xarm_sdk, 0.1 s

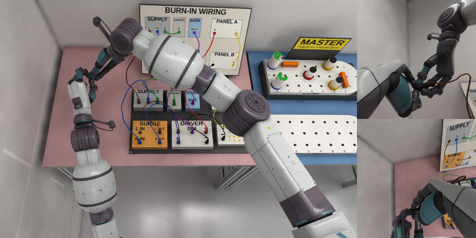R 839 282 320, -27 76 -59, 59 -36 -72, 3, tips 21 46 153, 34 69 155, 9 69 154. L 845 304 305, 86 -31 -41, -50 -31 -81, 0, tips 24 -44 133, 27 -70 135, 9 -56 78. Base. Camera 216 198 1201, 38 -18 -91, -28 -96 7
right.set_servo_cartesian([838.5, 281.5, 320.2, -129.4, -20.8, 35.6])
right.set_gripper_position(18)
right.move_thumb(21.5, 46.2, 152.9)
right.move_index(33.9, 68.8, 154.8)
right.move_middle(8.7, 69.4, 154.3)
left.set_servo_cartesian([844.7, 304.2, 304.6, -116.9, -24.6, -97.8])
left.set_gripper_position(0)
left.move_thumb(24.3, -43.9, 133.0)
left.move_index(27.2, -70.4, 134.7)
left.move_middle(8.8, -55.7, 78.4)
base.move(0.0, 0.0, 0.0)

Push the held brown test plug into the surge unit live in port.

right.set_servo_cartesian([838.4, 281.6, 320.3, -129.4, -20.8, 35.7])
right.set_gripper_position(0)
right.move_thumb(22.4, 52.5, 151.0)
right.move_index(32.8, 63.9, 153.7)
right.move_middle(8.5, 66.6, 153.1)
left.move_thumb(24.3, -43.0, 133.0)
left.move_index(27.3, -70.8, 134.7)
left.move_middle(8.8, -55.3, 79.1)
base.move(0.1, -0.1, 0.0)
